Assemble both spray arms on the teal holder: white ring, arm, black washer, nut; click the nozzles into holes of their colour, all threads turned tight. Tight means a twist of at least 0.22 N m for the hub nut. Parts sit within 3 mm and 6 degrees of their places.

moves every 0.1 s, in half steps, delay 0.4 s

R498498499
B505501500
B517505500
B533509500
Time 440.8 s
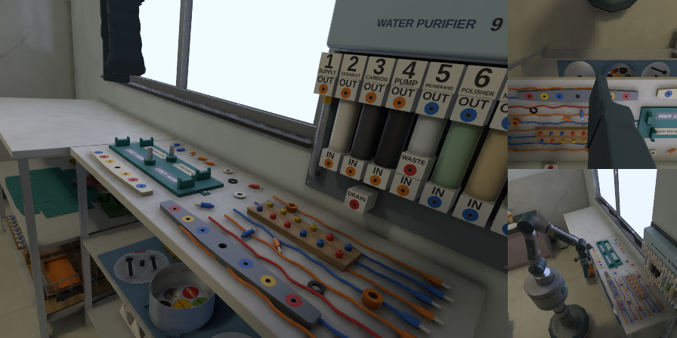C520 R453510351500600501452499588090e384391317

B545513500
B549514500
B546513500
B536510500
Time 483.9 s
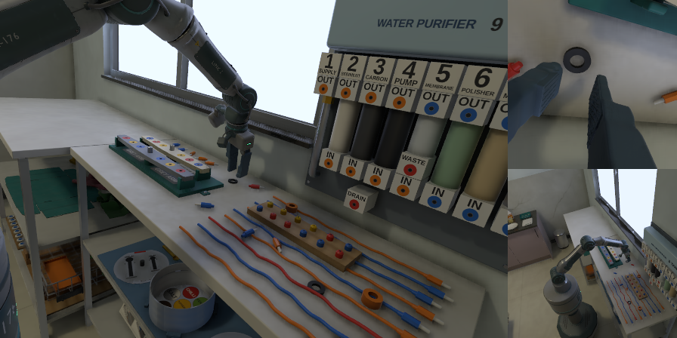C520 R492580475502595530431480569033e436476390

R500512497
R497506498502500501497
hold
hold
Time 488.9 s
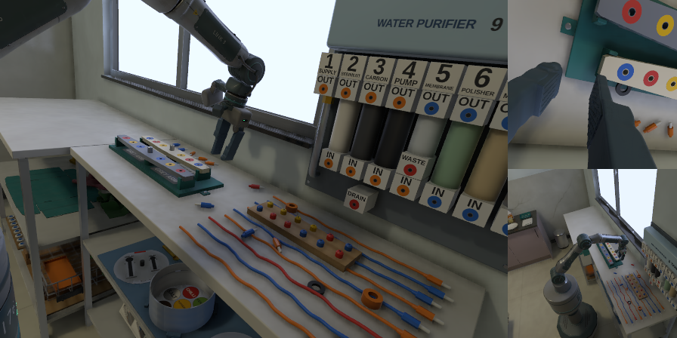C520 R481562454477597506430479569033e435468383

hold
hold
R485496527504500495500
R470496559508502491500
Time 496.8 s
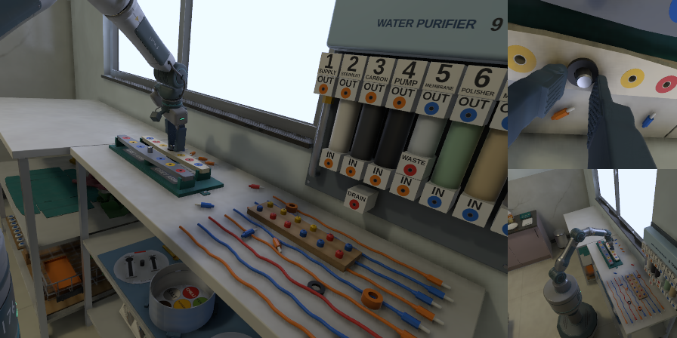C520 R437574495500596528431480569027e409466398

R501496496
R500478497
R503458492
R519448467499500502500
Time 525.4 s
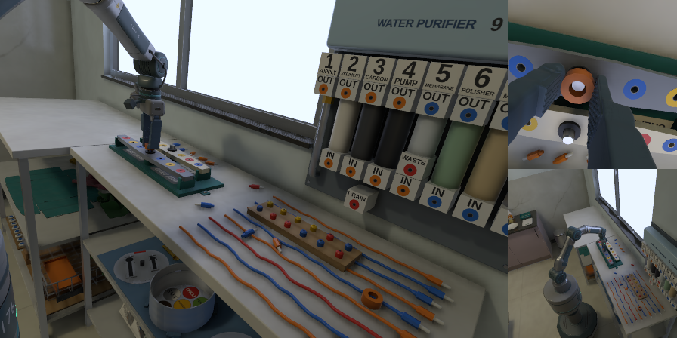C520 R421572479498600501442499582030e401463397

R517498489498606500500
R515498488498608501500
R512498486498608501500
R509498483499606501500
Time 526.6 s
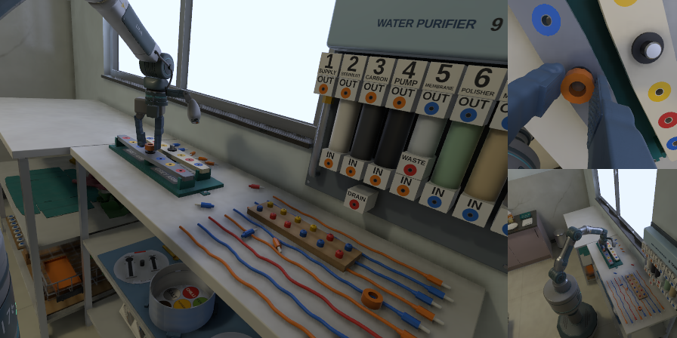C520 R427572476500600501600500495030e403462395

hold
hold
hold
hold
hold
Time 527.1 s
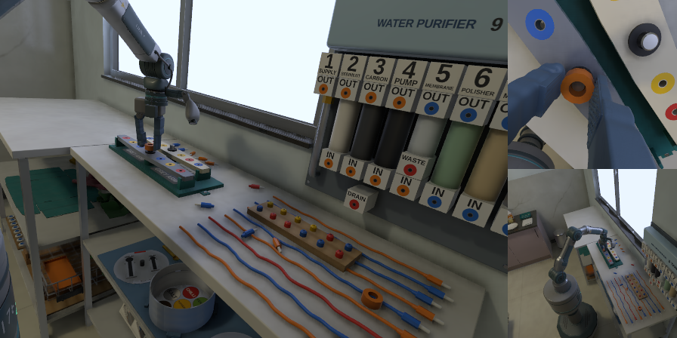C520 R427572476500600501600500493030e403462395

R498496496500498500500
R502496498500494500500
R504496500500486500500
R504498504500464500500
R502498506500440500500
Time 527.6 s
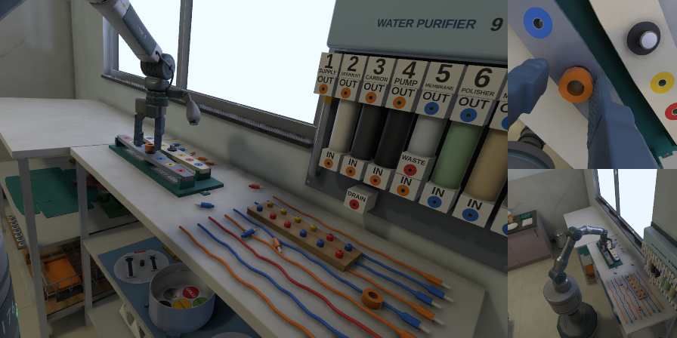C520 R428572475499600501600501493045e404462395

R497498510500418500500
R493498513500404500500
R489498513502396501500
R488496509503394499500
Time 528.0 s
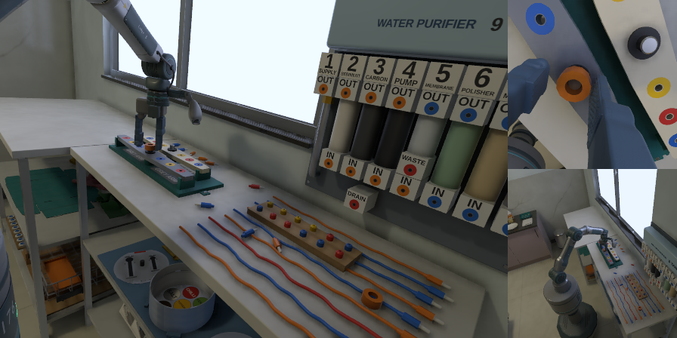C520 R428572476499600500599501511045e404463396

R486496507501396498500
R484496505500396500500
R481498503500394500500
R483498499500394500500
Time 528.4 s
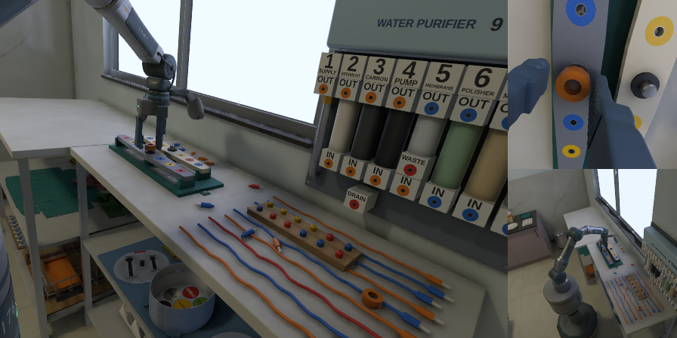C520 R427572479499600500576501565045e404464397

R483496493500396500500
R483496492500396502500
R484498489502396501500
R487498486502394501500
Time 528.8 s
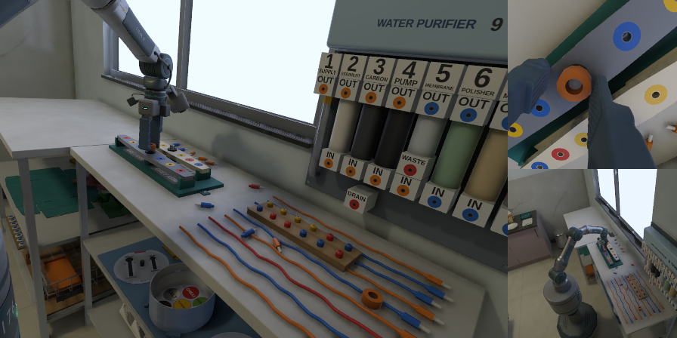C520 R424572480499600500509500600045e402465398

R488496483500394500500
R490496482500396500500
R495498482500396500500
R497498480500394500500
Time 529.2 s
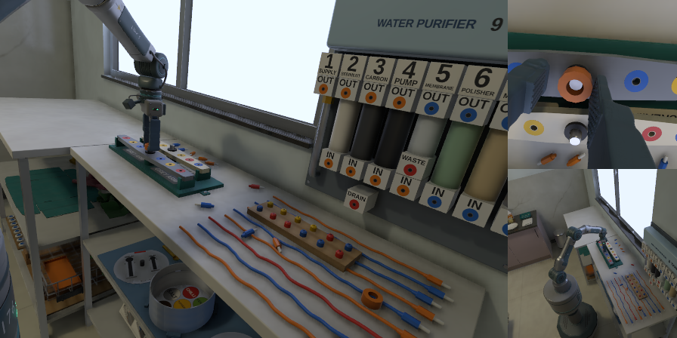C520 R420572479500600501431499573045e400463397

R501496480498394500500
R503496480498396500500
R506498483500396500500
R509498485500396500500
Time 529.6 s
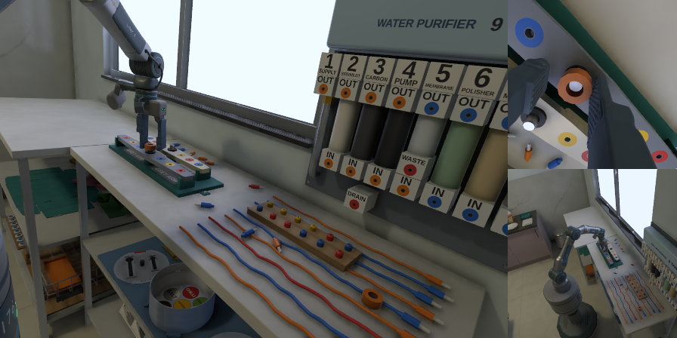C520 R419572476499600501400499505045e399460395

R512496487500394500500
R514496489500398500500
R513498494499412498500
R511498500499434498500
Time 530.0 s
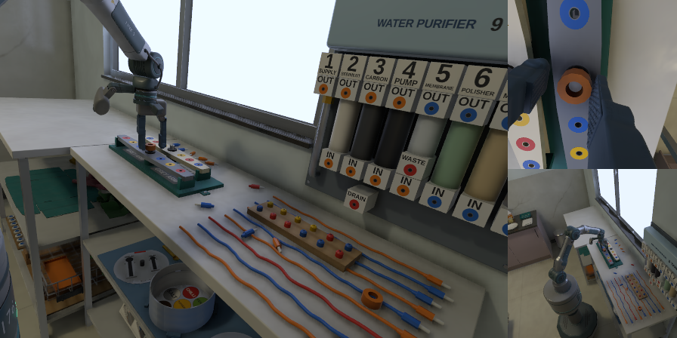C520 R420572473499600501419500442045e400459393

R505498503500462500500
R502496500500486500475
hold
hold
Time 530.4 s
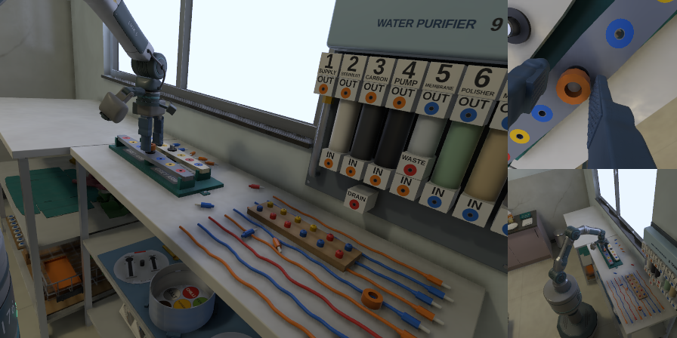C520 R423572471499600500483500402045e401459393

hold
hold
hold
R498498496502506500500
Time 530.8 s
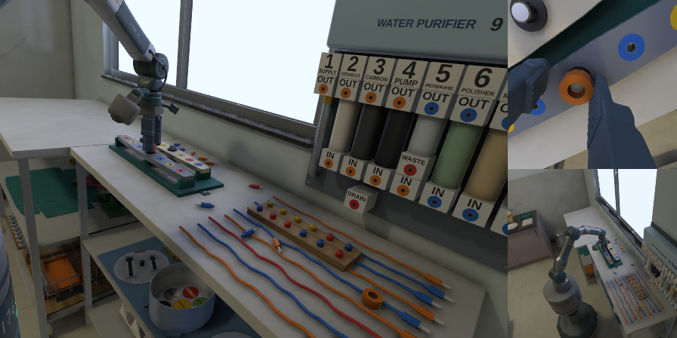C520 R423572472499600500494500400037e402459393

R496498498502530500500
R492498499502556500500
R490498501502582500500
R488498503502598499500
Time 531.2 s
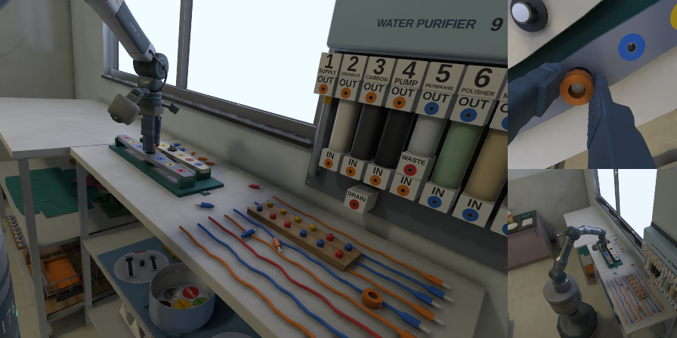C520 R423572472499600500493500400030e401459393

R490498507502604499500
R491498509502606499500
R495498511501606499500
R497498512501606498500
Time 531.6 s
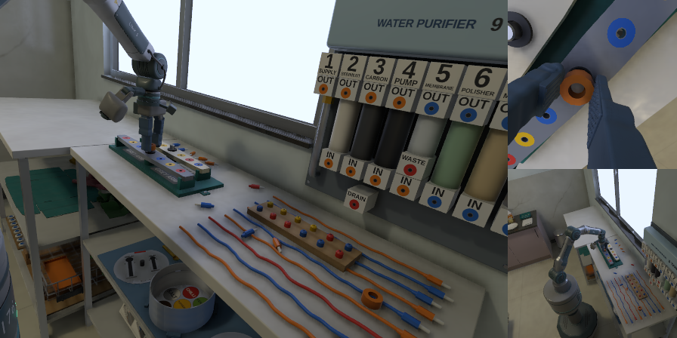C520 R422572472499600500458499409030e401459393

R499498513501606498500
R504498513500606498500
R506498512500606498500
R509498513500606498500
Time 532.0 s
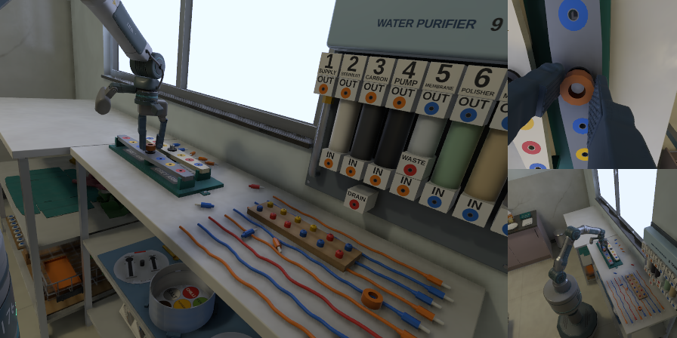C520 R420572474499600500407499463030e400460394

R513498510499606498500
R514498507501606497500
R516498504500604497500
R518498502500604500500
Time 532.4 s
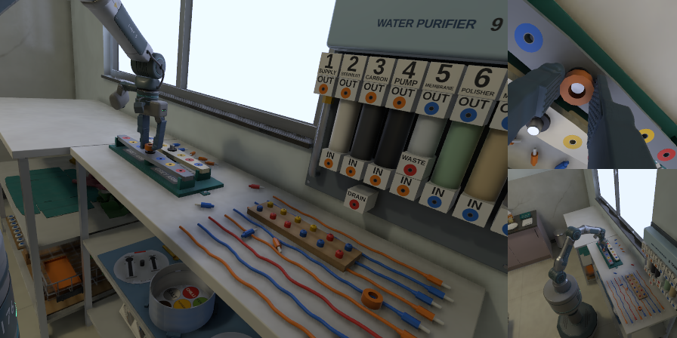C520 R420573477498600500408499539030e400462396

R518498499500606500500
R519498496498606498500
R518498492498606498500
R516498489498606500500
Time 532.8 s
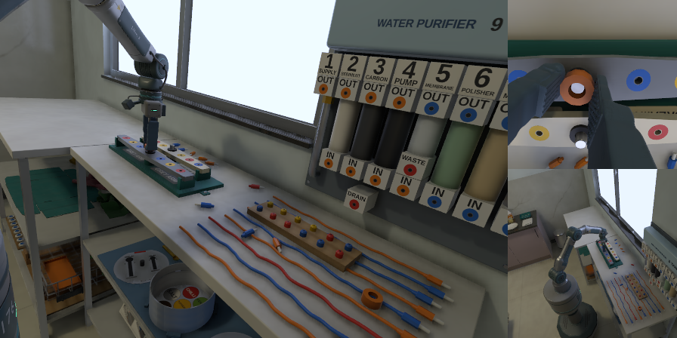C520 R421573479499600501460499592030e401463397

R517498487497606499500
R514498484497604499500
R511498482500604500500
R509498482499602502500
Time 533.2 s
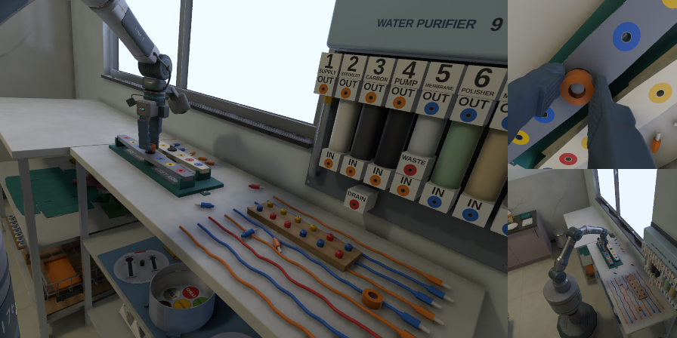C520 R425573479499600501545500590030e403464397

R506498483497588501500
R504498485498568501500
R501498488498540502500
hold
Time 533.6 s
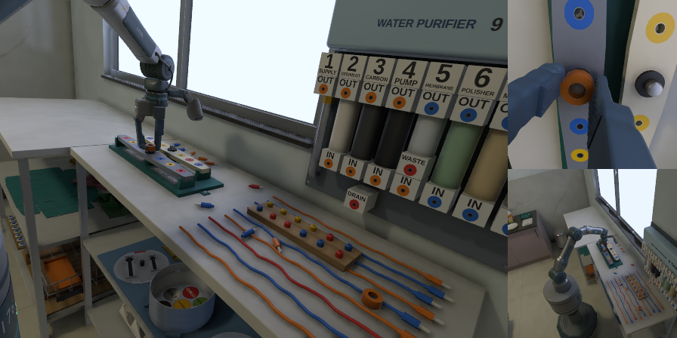C520 R427573477499600502594500534030e403463396

hold
hold
R502498494500498500515
hold
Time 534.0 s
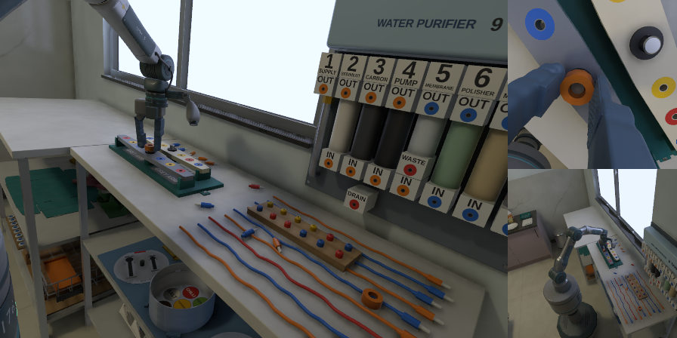C520 R427573476500600501600500493030e403462395

hold
hold
R500496498498496500500
R504496498500492500500
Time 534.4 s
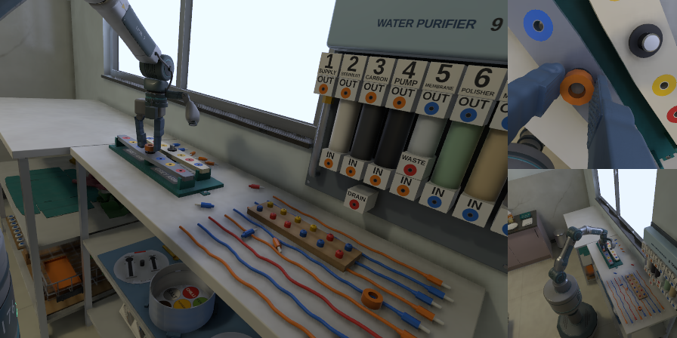C520 R427573475500600501600500493045e403462395

R504498502500476500500
R504498504500454500500
R500498510500428500500
R495496511500410500500
